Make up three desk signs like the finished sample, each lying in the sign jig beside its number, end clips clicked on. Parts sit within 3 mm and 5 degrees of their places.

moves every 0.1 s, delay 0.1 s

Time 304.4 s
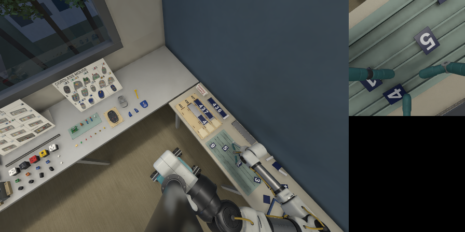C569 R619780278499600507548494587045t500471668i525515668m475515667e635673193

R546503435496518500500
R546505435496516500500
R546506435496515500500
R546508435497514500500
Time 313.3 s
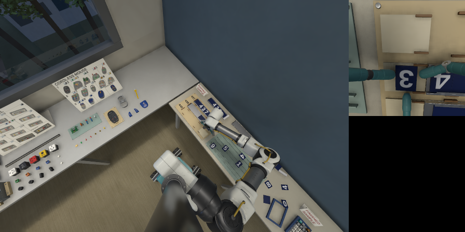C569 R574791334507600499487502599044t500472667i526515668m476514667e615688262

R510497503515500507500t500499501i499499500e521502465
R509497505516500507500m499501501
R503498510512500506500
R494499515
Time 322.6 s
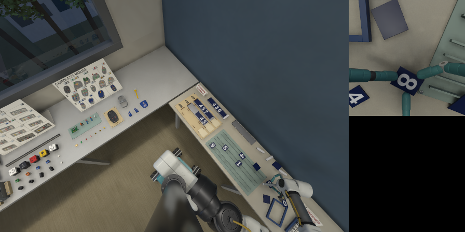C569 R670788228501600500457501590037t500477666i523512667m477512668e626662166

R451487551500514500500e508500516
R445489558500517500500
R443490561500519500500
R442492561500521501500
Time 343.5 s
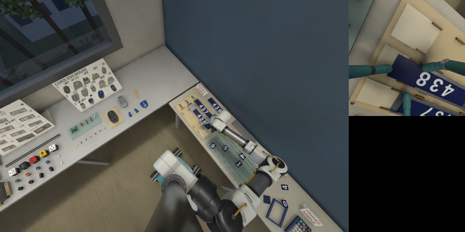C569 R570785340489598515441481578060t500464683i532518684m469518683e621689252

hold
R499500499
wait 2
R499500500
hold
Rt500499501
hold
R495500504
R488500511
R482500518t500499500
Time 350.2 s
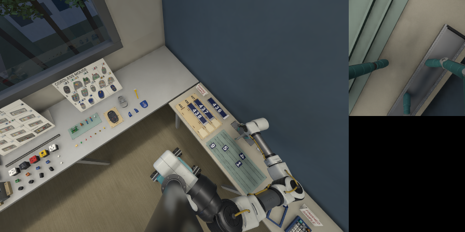C569 R633785316500600500581500559082t500453699i541524699m458524699e631686229

R495496497
hold
hold
hold
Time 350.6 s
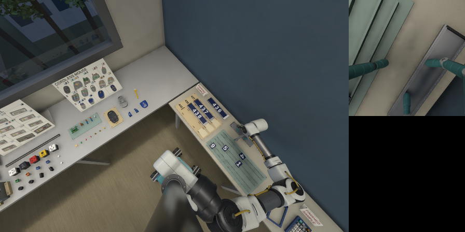C569 R632784315500600500581500559082t500453699i541524699m458524699e631686227

hold
R499494501
R503490503
R518489514
R533491525e496493526
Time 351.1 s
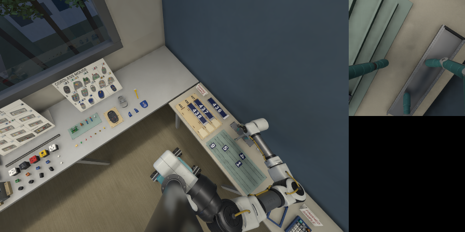C569 R633783316500600500581500559082t500453699i541524699m458524699e631686227

R531494524e496493526
R520496516e497496517
Re499498506
hold
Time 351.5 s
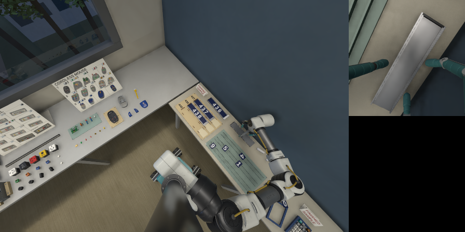C569 R641782322500600499581501559082t500453699i541524699m458524699e630684234

hold
hold
hold
R500504500
R501510500501499500500
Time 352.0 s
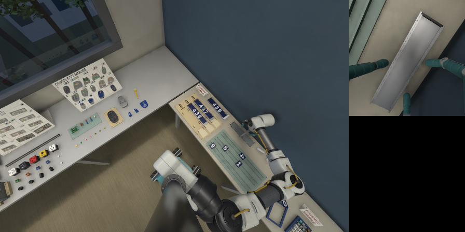C569 R642781322500600500581500559082t500453699i541524699m458524699e630683234

R501513500
R500511499t500503500i498499500m502499500
R499507499t500505500i496497500m504498500
R498505500t500505498i496497500
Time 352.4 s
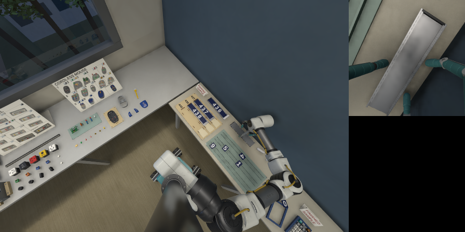C569 R642785322500600500580500560080t500455699i540523699m459523699e629686235

Rt500502498i496498495m504498497
R499501500t500502500i497498500m503498500
R499501500t500507500i493495500m507495500
Rt500512500i489492501m511493500
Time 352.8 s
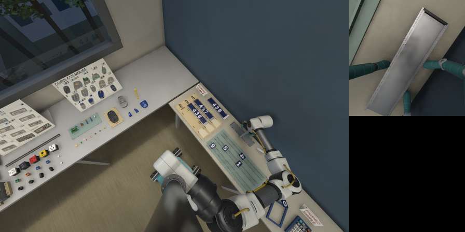C569 R642786322500600500580500560073t500456698i536522698m464521698e629686235

Rt500512499i489492499m512492499
Rt500515497i491491498m511492499
R498499500t500514497i494491498m507491499
R498497500i495490498m506491499
R498492499t500513497m506490499
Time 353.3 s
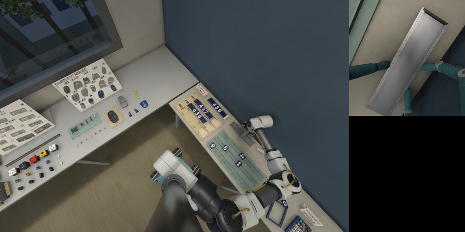C569 R643786323500600500580500560064t500458698i530521698m469520698e629686235

R498487500
R499481500i496489498m504490499
R499478500i491492498m509492498
R499482500
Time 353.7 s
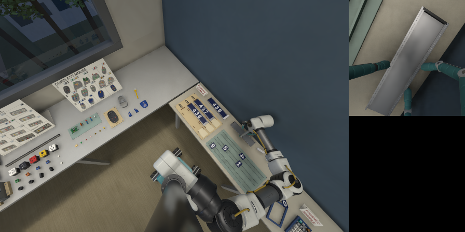C569 R642784322500600500580500560064t500457697i530520698m470520699e630685234

hold
R498494500i494491497m505492498
hold
Ri496491498
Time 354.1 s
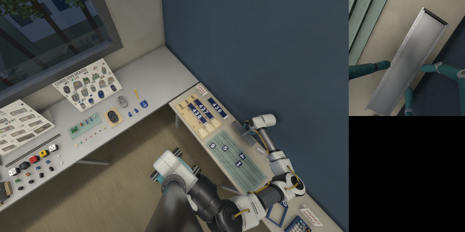C569 R642780322500600500580500560061t500457697i527520698m473520698e630683233

Ri496490499m504491499
R490496502
R475491507
R456487513m503490498e498499510
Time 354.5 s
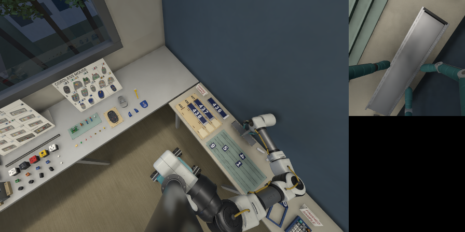C569 R640779323500600501580500560061t500457697i527520698m473520699e630683234

R438486519e495500516
R426488523e492502523
R420490525i497489498m503490499e488507528
R418492525e485509532
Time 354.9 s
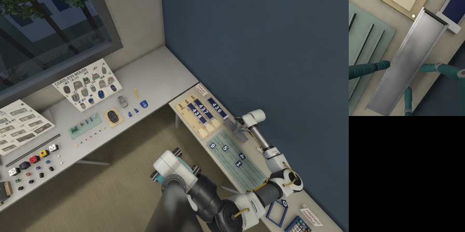C569 R619775330500600500580499560061t500457697i527520698m472520698e628684240

R418494525e482510534
R418496524e479510537
R418499525e475512540
R418501525500500500500i498490499m502490499e472511542
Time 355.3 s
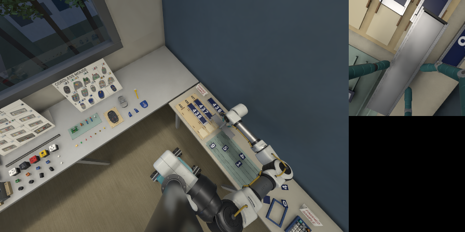C569 R597774337501600500580499560061t500457697i527519698m472519698e624686248

R418502525
R418503525
R418505524500501499500
R419508524
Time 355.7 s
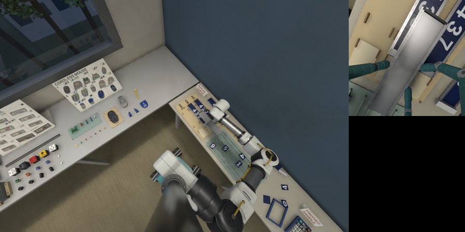C569 R571775344501600500580499560061t500457697i528519698m472519698e614690262

R419510525501500499500e450513542
R426512522e452511537
R439512519
R457511512i499489499m501490499
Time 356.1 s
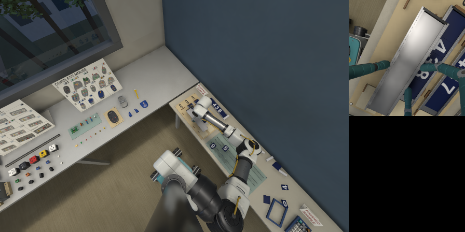C569 R545779353502600500580498560061t500457697i528519698m472519699e596695278

hold
R490502502
Ri493493498m506493498
R498499500
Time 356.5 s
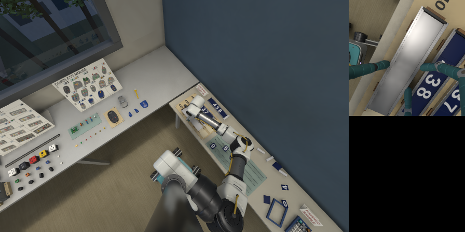C569 R539781354502600501580498559062t500456697i528519698m472519698e592697280

hold
hold
R498500500499500500500
R498501500498500501500
R498502500497500502500
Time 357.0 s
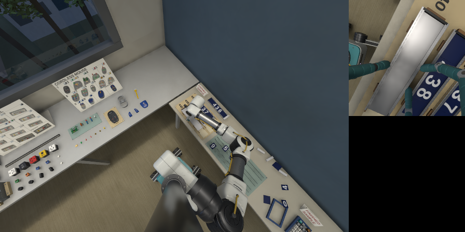C569 R539781354502600501580498560061t500457697i527520698m473520698e591697280

R499502501497500503500i495491498
R499502502497500503500
R498501503498500503500
R499501502498500504500
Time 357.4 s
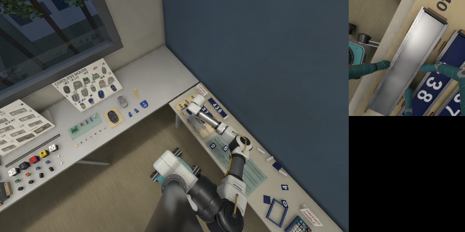C569 R538782354499600497580503560061t500457697i527520698m473520698e590697281

R500502502499500505500i496490498m504491498
R502502502499500504500
R503501503
R502500502502501498500
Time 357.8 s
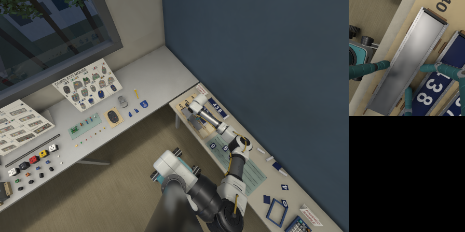C569 R538783355494600496580507560060t500457697i527519697m473519698e590698280

R499501500504500494500
R497501498505500493500
R497501498505500493500
hold
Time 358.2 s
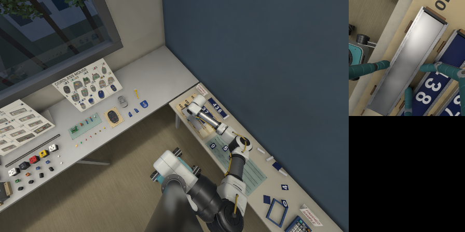C569 R539784355499600499580501560060t500456697i527519697m473519698e590698280

R498500499
hold
hold
Ri497490499m503491499
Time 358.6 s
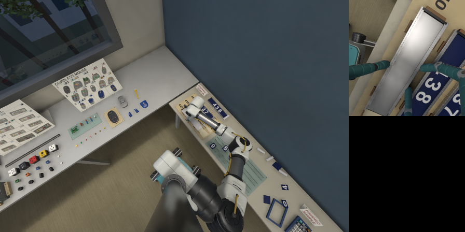C569 R539784355502600501580498560060t500456697i527519697m473519698e590698280

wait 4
R499499499
hold
hold
R499499500
hold
hold
R500498500t500507499i499495499m501496500
R500497501t500500501i500500501m501500500
R500496501t500499502i501500501m499500501
R499494500t500499502i501501501m498501501
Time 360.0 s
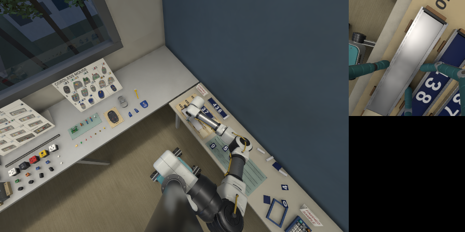C569 R539784355502600501580498560062t500455698i528520698m473520698e590698280

R499489500t500499501i502501501m497501501
R500484497i506500493m494500493e507491501
R509481486500502500500t500502500i505499500m495499500e519491492
R520482472500503500500t500507499i498496500m502496500e532493480
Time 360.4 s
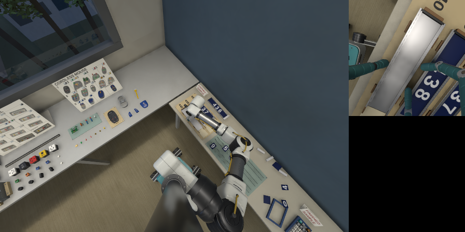C569 R539781355502600501580498560067t500453699i530520697m470520697e591697280

R534484456500506500500t500502500i500500494m500500494e546497463
R544487443500507501500t500505491i500500488m500500488e554499450
R550489436500509501500t500504497i502501501m497502501e556499440
R552491432500510501500t500508496i495497501m504497501e554498433
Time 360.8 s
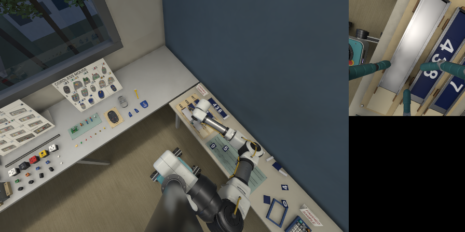C569 R550776341501600502584498554063t500460694i532518688m468518688e609695265

R552493431499511501500t500501496i500500499m500500499e549497429
R552494431499512501500t500502498i496498495m504497495e544495426
R552495432499513501500t500504500i494497496m506496496e539492423
R551495433499513501500t500499495i503502497m498501497
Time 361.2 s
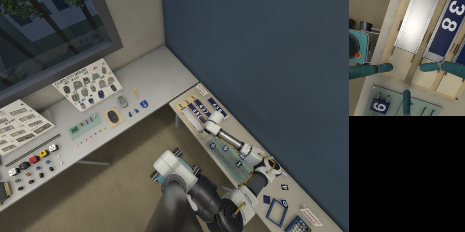C569 R565774322500600503589499545057t500463691i530517689m470517689e621695248

R551496433499514501500t500499499i502501501m498502501
R551497433499514502500t500502498i498499499m502499499
R552499432499515502500t500499498i503501499m497502499e516480412
R552499432499515501500e511475411
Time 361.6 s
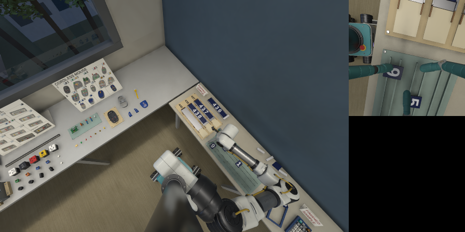C569 R582773301499600502595500531054t500465689i528517687m472516688e630692222

R552500432499515501500e505472413
R552500432499515501500e498470414
R552501432499515501500e492469417
R552502433499515501500e487467420
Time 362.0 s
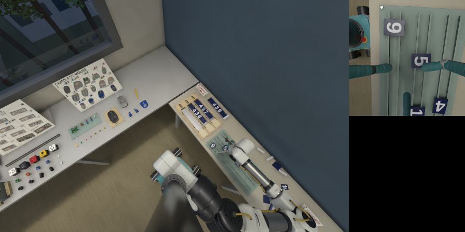C569 R601773277497600502599502513062t500463686i533518686m467519686e632681188

R552503432499515501500e483465427
R552504432499515501500e480463432
R552504432499514501500
R552505432499514501500
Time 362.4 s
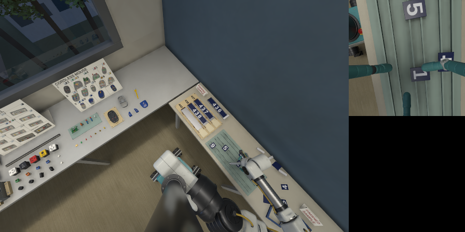C569 R616775258496600502600504498062t500463686i533518686m467519686e628673171

R552506433499513501500
R552507433499513501500
R552508433500512501500
R552509432500511501500
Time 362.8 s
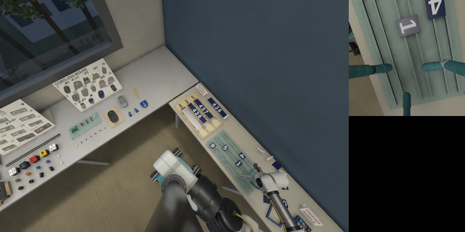C569 R633777237495600502598505483062t500463686i533518686m467519686e620663155

R552511432499510501500
R550512434499509501500
R543513444499507500500
R533512457500505500500
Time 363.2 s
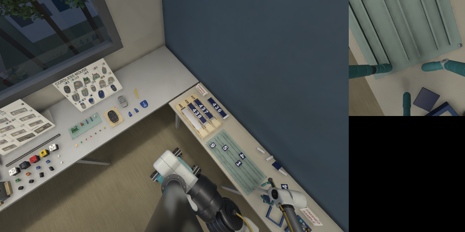C569 R650781215493600502596507472062t500463686i533518686m467519686e615657148

R519508474
R509504487
R502500496499501499500
hold
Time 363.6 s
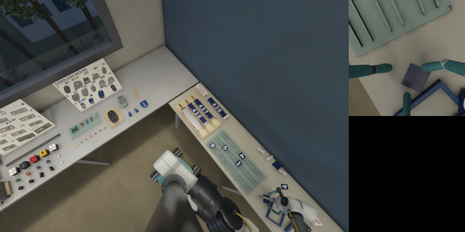C569 R658784204493600503594508467062t500463686i533518686m467519686e614656147

hold
hold
R497504501
R497510501501499499500
